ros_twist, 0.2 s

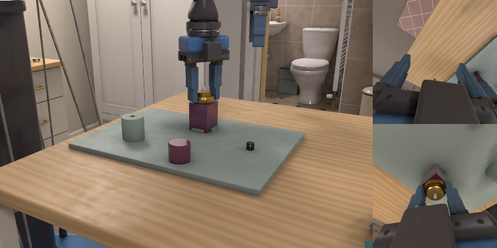R 463 78 890, 0 0 -100, -56 -83 0, 42. L 482 331 981, 0 0 -100, 44 -90 0, 94. Camera 828 -617 1089, -48 82 -32, 86 50 -1

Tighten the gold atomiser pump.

right_twist: {linear: {x: 0.000, y: 0.000, z: 0.000}, angular: {x: 0.00, y: -0.01, z: -1.97}}
right_gripper: {position: 0.032}
left_twist: {linear: {x: 0.000, y: 0.000, z: 0.000}, angular: {x: 0.00, y: 0.00, z: 0.00}}
left_gripper: {position: 0.094}
